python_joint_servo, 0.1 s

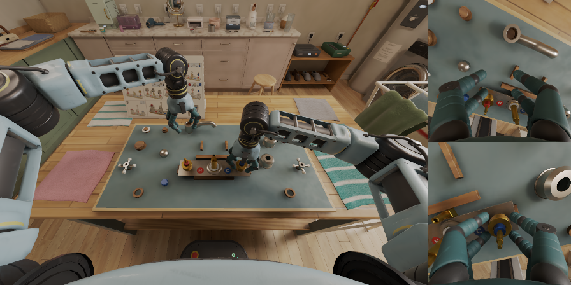R joints 73 39 -78 117 -102 97 2, 398 -103 73, 0 0 -100, -29 -96 0, 32, tips 19 -24 131, 19 24 131, -19 24 131, -19 -24 131. L joints 106 26 -106 81 -74 84 -16, 528 110 148, -1 -1 -100, 37 -93 0, 42, tips 19 29 131, 19 -29 131, -19 -29 131, -19 29 130. Torso joints 700. Base. Head 0 51. Camera 130 0 534, 63 0 -78, 0 -100 0
right.servo_j([1.269, 0.686, -1.365, 2.040, -1.781, 1.685, 0.036])
right.gripper.move(0.032)
right.move_thumb(0.019, -0.024, 0.131)
right.move_index(0.019, 0.024, 0.131)
right.move_middle(-0.019, 0.024, 0.131)
right.move_ring(-0.019, -0.024, 0.131)
left.servo_j([1.853, 0.462, -1.843, 1.420, -1.289, 1.472, -0.278])
left.gripper.move(0.042)
left.move_thumb(0.019, 0.029, 0.131)
left.move_index(0.019, -0.029, 0.131)
left.move_middle(-0.019, -0.029, 0.131)
left.move_ring(-0.019, 0.029, 0.130)
torso.move(0.700)
base.move(0.000, 0.000, 0.000)
head.move(-0.004, 0.892)

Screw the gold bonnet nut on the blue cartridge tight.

right.servo_j([1.299, 0.691, -1.393, 2.040, -1.762, 1.665, -0.563])
right.move_ring(-0.019, -0.024, 0.130)
left.servo_j([1.848, 0.356, -1.892, 1.192, -1.246, 1.467, 0.166])
